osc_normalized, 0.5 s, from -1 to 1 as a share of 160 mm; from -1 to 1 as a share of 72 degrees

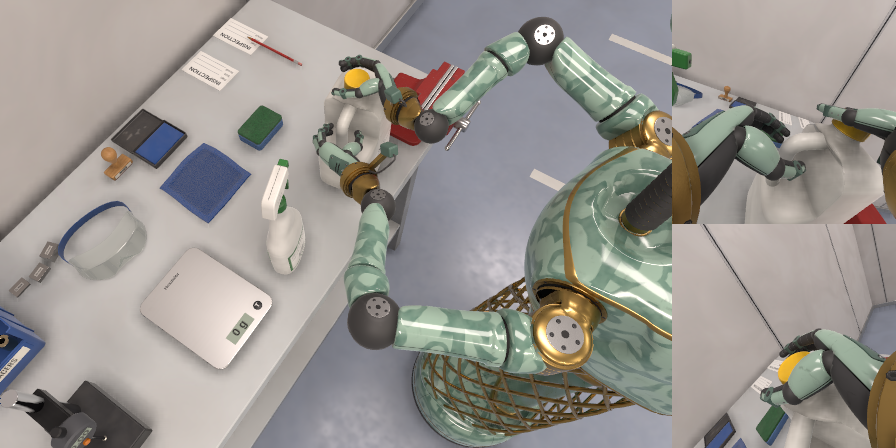R 574 -72 262, 91 35 -25, 36 -93 0, 51, tips 13 9 105, 18 72 105, 3 73 105. L 529 -8 205, 32 -87 -38, -94 -34 0, 39, tips 13 -13 104, 18 -65 105, 3 -65 105. Camera 218 461 969, 26 -36 -90, -83 -55 -2

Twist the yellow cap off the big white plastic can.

[-0.006, 0.000, -0.019, 0.000, 0.000, 0.000, -0.28, 0.000, -0.019, -0.001, 0.000, 0.000, 0.000, 0.000, 0.000, 0.000, 0.004, -0.010, -0.003, 0.000, 0.000, 0.000, 0.01, 0.000, 0.000, 0.000, 0.000, 0.000, 0.000, 0.000, 0.000, 0.000]
